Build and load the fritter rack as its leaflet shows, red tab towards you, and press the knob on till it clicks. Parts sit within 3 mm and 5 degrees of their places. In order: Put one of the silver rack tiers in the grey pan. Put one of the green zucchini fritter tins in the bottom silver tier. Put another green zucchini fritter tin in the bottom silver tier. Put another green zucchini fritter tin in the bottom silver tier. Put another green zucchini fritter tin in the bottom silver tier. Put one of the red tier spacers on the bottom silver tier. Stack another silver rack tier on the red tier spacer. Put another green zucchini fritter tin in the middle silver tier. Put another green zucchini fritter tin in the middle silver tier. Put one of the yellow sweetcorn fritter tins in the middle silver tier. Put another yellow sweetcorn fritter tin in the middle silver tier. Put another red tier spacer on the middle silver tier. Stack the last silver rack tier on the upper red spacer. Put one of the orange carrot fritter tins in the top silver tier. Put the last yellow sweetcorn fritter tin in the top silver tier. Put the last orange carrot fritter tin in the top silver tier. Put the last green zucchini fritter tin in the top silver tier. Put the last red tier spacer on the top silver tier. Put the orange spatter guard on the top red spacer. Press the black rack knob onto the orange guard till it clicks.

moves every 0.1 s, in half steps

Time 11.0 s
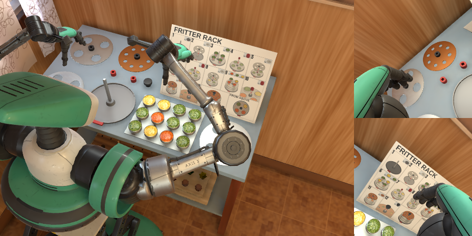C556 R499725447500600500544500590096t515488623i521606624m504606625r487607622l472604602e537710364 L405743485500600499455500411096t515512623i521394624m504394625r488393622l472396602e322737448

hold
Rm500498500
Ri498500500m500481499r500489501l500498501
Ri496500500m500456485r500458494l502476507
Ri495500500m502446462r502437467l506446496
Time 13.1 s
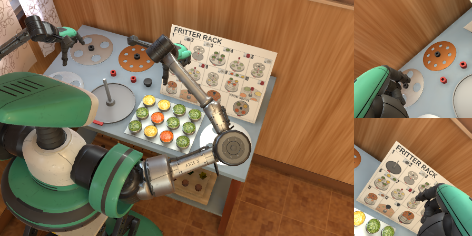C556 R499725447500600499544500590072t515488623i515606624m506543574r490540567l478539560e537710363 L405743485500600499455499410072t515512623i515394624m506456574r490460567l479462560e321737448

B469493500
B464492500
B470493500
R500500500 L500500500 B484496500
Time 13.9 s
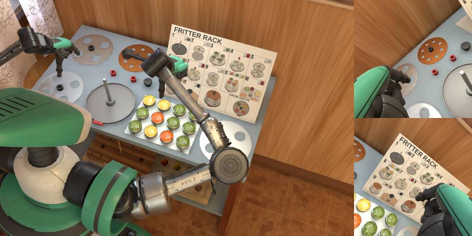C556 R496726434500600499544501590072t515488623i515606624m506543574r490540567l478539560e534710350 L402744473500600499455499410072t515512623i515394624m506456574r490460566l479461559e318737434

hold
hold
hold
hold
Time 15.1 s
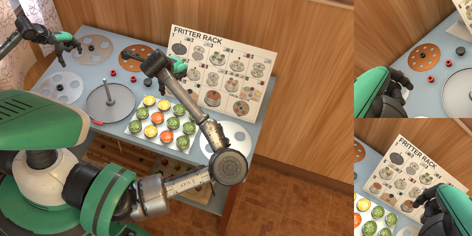C556 R496724433500600500544500590045t515505625i515587625m506543574r490540567l478539560e534710350 L400754491513598486439497421045t515495625i515413625m506456574r490460566l479461559e318741432

R500498497t500512500i500488500 L489556595485528477500t500488500i500512500
Rt500510500i500489500 L490556593484526479500t500490500i500512500
Rt500509500i500495500 L491552580487522481500t500491500i500505500
Rt500501500i500496500 L493540562491518485500t500501500
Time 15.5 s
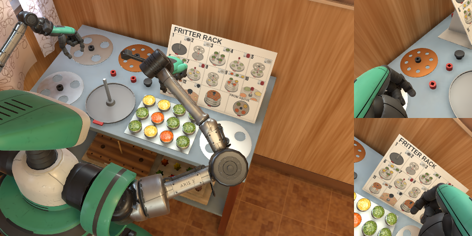C556 R496724433500600500544500590026t515518625i515574626m506543574r490540567l478539560e534710350 L398765509524593471426498433026t515482625i515427626m506456574r490460566l479461559e330747438

Rt501514497i502483496m500500498r500500498l501500498 L495522535496512492500t501492499i501511498m500500499r500500499l500499499
Rt500502500i500499500m500500501r500500499l501500500 L498508512t500499500i500503500m500500501r499500500l500499500
Rt500509499i500494499m500500499r500500499l500500499 Lt500497500i500501500m500500501l500500501
Rt499496501i498508502m500500501r500500501l500500501 Lt499499500i499496501r500500501
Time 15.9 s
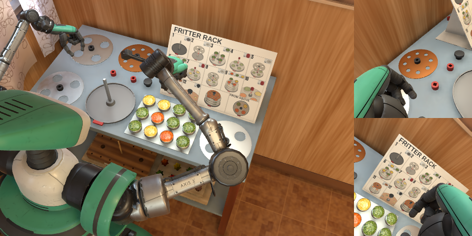C556 R496724433500600500544500590016t515525624i516567625m506543574r490540565l479539559e534710350 L398768513525591468422500437020t516479625i516431625m506457574r490460566l479461559e335747441

Ri499505501
R499502502499500502500
R494504501499498504500
R487508500498498512500
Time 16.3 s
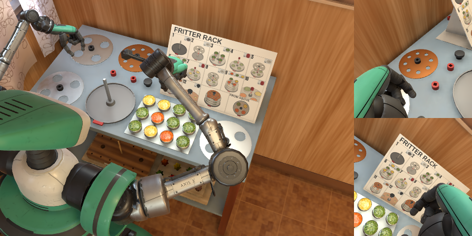C556 R495725433499600499544501590021t515522624i515572626m506543574r490540566l479539560e534710350 L398768513525592469422500437020t515478624i515429626m506456575r490460567l479461560e335748441

R480514499498498519500
R472516500497496526500
R464518499494496532500e504508493
R459518500494496539500e504512493
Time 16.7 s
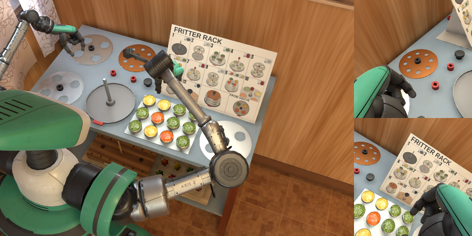C556 R489728433482598496541511591021t515522624i515572626m506543574r490540566l479539560e534712349 L398768513525592469422500437020t515478624i515429626m506456575r490460567l479461560e335747441

R452516499493496546500e504514493
R444512498492498553500e505520491
R441504496490502559500e506518487
R440494494488504568500e505524488
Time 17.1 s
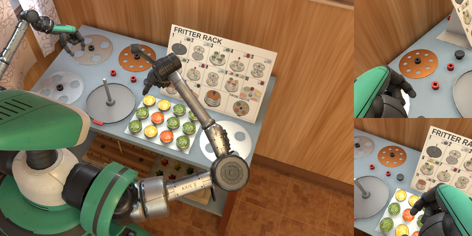C556 R477730432449585491532529590021t515522624i515572626m506543574r490540566l479539560e535716348 L398768513525592469422500437020t515478624i515429626m506456575r490460567l479461560e335747441

R442482498486506574500e506528487
R446466502485510581500e504526485
R458454507481516586500e505528481
R473440514476522592500e505526478
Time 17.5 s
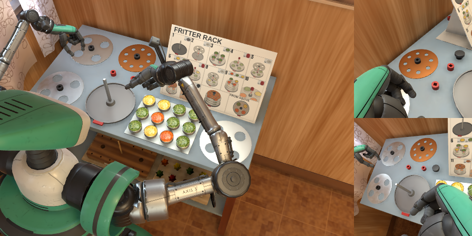C556 R464723432411545489516552584021t515522624i515572626m506543574r490540566l479539560e536721345 L398768513525592469422500437020t515478624i515429626m506456575r490460567l479461560e335747441

R491430524472526596500e504528480
R516424534470530599500e503530477
R544424544467534603500e503530474
R575430554462538606500e502528476
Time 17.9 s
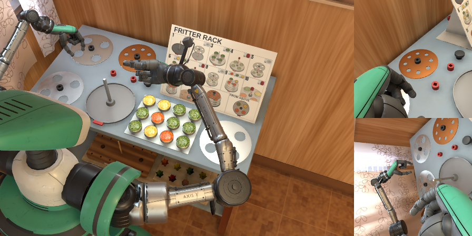C556 R466705440403477507488570570021t515522624i515572626m506543574r490540566l479539560e537726341 L398768513525592469422500437020t515478624i515429626m506456575r490460567l479461560e335748441

R604444563458540608500e502528473
R633468568455544608500e500526472
R657498570449546609500e500524469
R677530566445548610500e499522470
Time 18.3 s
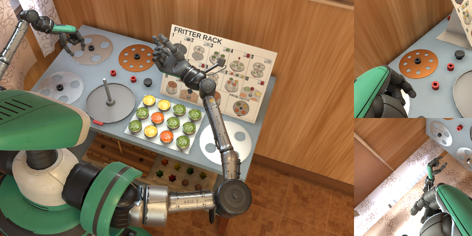C556 R493696455450427547453568557021t515522624i515572626m506543574r490540566l479539560e537731335 L398767513525592469422500437020t515478624i515429626m506456575r490460567l479461560e335747441

R686568555444550609500e499522470
R686604539441550609500e498520467
R678638520439550608500e497518469
R665662499439550608500
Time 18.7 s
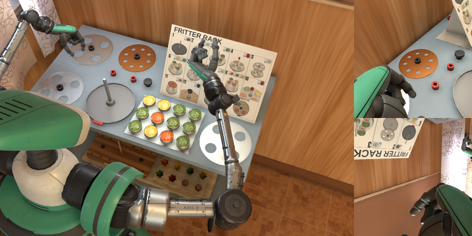C556 R533716464527445579428543554021t515522624i515572626m506543574r490540566l479539560e537735329 L398768513525592469422500437020t515478624i515429626m506456575r490460567l479461560e335748441

R645680475439550605500
R626688454439550602500e496514476
R611682441440554601500e497514487
R592662436441554597500e497514503
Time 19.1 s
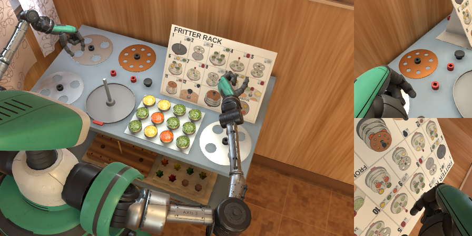C556 R562756456570517569429515569021t515522624i515572626m506543574r490540566l479539560e536738324 L398768513525592469422500437020t515478624i515429626m506456575r490460567l479461560e335748441

R572626438446552588500
R546596442451544581500 L500498500
R519574446458538576500
R498554452461532572500
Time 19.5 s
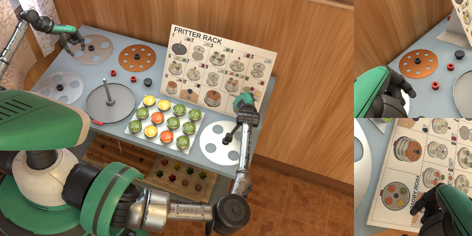C556 R572780443558576530449505586021t515522624i515572626m506543574r490540566l479539560e536739329 L398768513525592469422500437020t515478624i515429626m506456575r490460567l479461560e335747441

R481540453464526569500
R468524458468520567500
R461512463471514564500
R457500467474510559500
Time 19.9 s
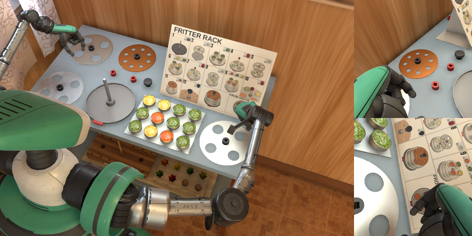C556 R565787433518598504461503592021t515522624i515572626m506543574r490540566l479539560e535740334 L398768513525592469422500437020t515478624i515429626m506456575r490460567l479461560e335747441

R457492470478506555500
R459486474482502547500
R462480477484500541500
R467478480486498535500
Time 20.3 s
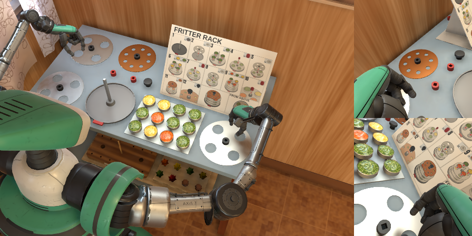C556 R555785427483598491462502593021t515522624i515572626m506543574r490540566l479539560e535741338 L398768513525592469422500437020t515478624i515429626m506456575r490460567l479461560e335747441

R474480484490498531500
R479482488492498525500
R486486489495498519500
R489490491497498513500
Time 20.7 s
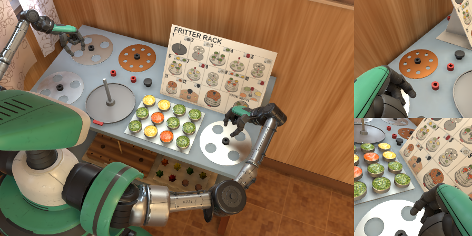C556 R550781424465593485461500592021t515522624i515572626m506543574r490540566l479539560e534741340 L398768513525592469422500437020t515478624i515429626m506456575r490460567l479461560e335747441

hold
R497498500497500503500
hold
hold
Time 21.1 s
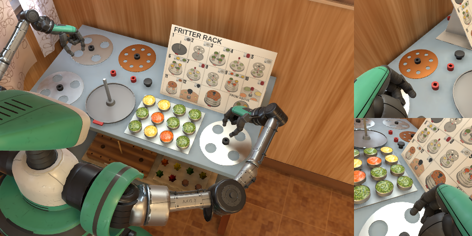C556 R549780423462591484460500592021t515522624i515572626m506543574r490540566l479539560e534741341 L398767513525592469422500437020t515478624i515429626m506456575r490460567l479461560e335747441

hold
R500528497t500502500i500498500
R500556497
R501572498
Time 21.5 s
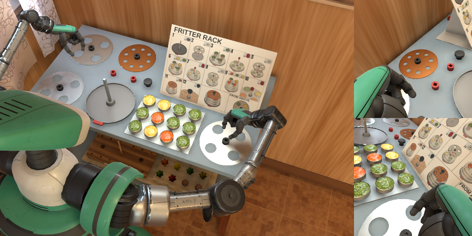C556 R549786423462591483460500592019t515523624i515571626m506543574r490540566l479539560e534743341 L398767513525592469422500437020t515478624i515429626m506456575r490460567l479461560e335747441

R502568501
R500560500
R498550499t500503500i500496500
R500530500501500498500t500505500i500494500
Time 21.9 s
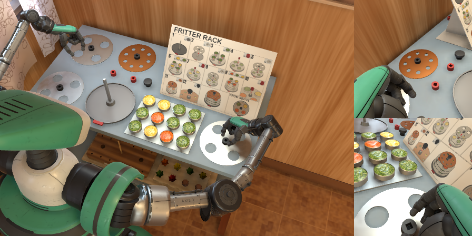C556 R549798423462591484460500592017t515524624i515570626m506543574r490540566l479539560e532747343 L398768513525592469422500437020t515478624i515429626m506456575r490460567l479461560e335747441

R500516500t500505500i500494500
Rt500502500i500494500
Rt500505499i500494498r500500499
Rt501511497i502489496m500500497r500500497l500500497
Rt501515496i502485495
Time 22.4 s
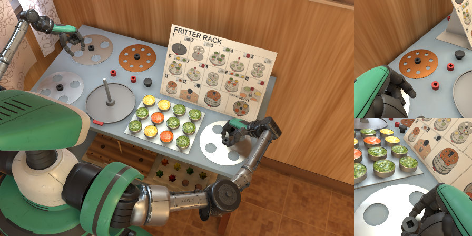C556 R549800423463591484460500592012t515527625i515565625m506543573r490540565l479539559e532748343 L398768513525592469422500437020t515478624i515429626m506456575r490460567l479461560e335747441

R500496500i502486496m500500497r500500497l501500497
R495476503i502485496m500500497r500500497l501501498
R486452507m500500497r500500497l501501498
R472426515m500500497r500500497l500500498
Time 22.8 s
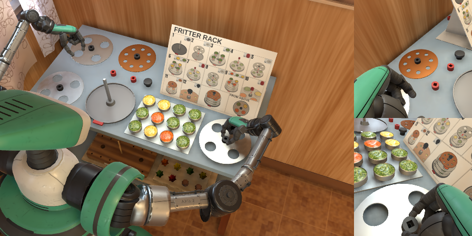C556 R548796424463591484460500592012t515527624i515565626m506543569r490540561l479540555e532747342 L398768513525592469422500437020t515478624i515429626m506456575r490460567l479461560e335747441

R457412524t502515496m500500497r500500497l500500498
R447406529
R442408533m500500497r500501498l500501498
R434416533e505478509
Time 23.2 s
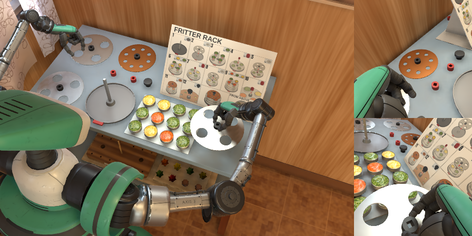C556 R538778430463592484460500592012t515528624i515565626m506544566r491540558l479541553e534743341 L398767513525592469422500437020t515478624i515429626m506456575r490460567l479461560e335747441

R425426537e503480515
R416442539m500501498r499501499l500501499
R409454541500498500500
R403466542
